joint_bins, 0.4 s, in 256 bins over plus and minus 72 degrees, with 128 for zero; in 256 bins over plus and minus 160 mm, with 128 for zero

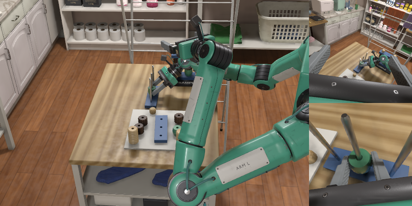R joints 35 26 -19 68 -112 54 -46, 796 -275 45, 61 55 -57, 67 -75 0, 39. L joints 63 36 -23 134 -121 77 33, 523 105 536, 71 -67 -21, -68 -73 2, 110. Torso joints 723. Base. Camera 136 1229 1135, 32 -75 -58, -93 -38 -3

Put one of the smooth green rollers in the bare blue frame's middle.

128 127 128 126 129 127 126 125 128 128 128 128 128 128 128 255 128 128 128 128
